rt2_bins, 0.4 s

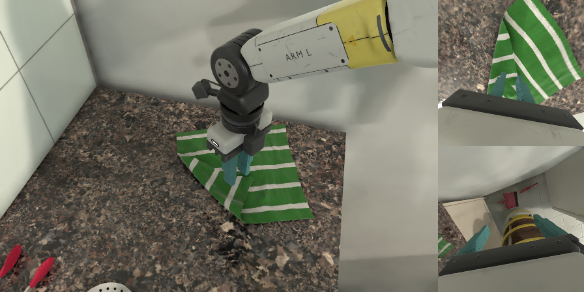R 508 70 1123, 0 0 -100, 0 -100 0, 110. L 392 599 949, 0 0 -100, 90 -44 0, 26. Camera -31 473 1537, 61 24 -76, 37 -93 1

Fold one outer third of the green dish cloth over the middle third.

0 128 128 128 128 128 128 0 128 129 125 128 128 132 194
